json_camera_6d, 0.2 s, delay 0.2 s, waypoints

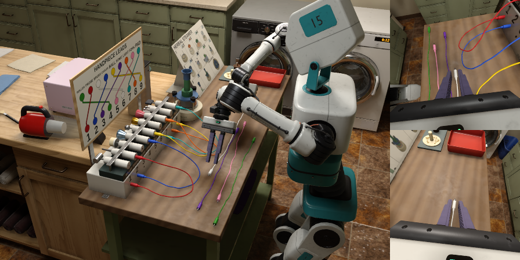R 247 -134 2155, 20 39 90, 94 18 -29, 21. L 68 120 1755, -20 98 1, -93 -20 30, 21. Base. Camera 1119, 0 -84 -55
{"right": {"position": [0.247, -0.134, 2.155], "rotation": [0.275, -0.904, 0.327, 0.941, 0.183, -0.285], "gripper": 0.021}, "left": {"position": [0.068, 0.120, 1.755], "rotation": [-0.298, -0.056, -0.953, -0.932, -0.197, 0.303], "gripper": 0.021}, "base": [0.000, 0.000, 0.000]}

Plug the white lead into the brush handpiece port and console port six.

{"right": {"position": [0.247, -0.118, 2.168], "rotation": [0.267, -0.906, 0.328, 0.944, 0.178, -0.276], "gripper": 0.021}, "left": {"position": [0.066, 0.145, 1.765], "rotation": [-0.293, -0.056, -0.954, -0.935, -0.193, 0.298], "gripper": 0.021}, "base": [0.000, 0.000, 0.000]}
